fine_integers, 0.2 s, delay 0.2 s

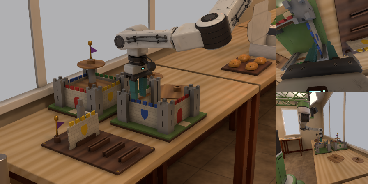R 587 314 151, 0 0 -100, 16 99 0, 34. Base. Camera -371 1609 771, 56 -75 -35, -81 -59 -2
58691,31433,15081,-2547,-31283,9,3421,0,0,0

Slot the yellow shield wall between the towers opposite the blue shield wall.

62483,39087,15014,-10394,-29472,160,3421,4,0,2
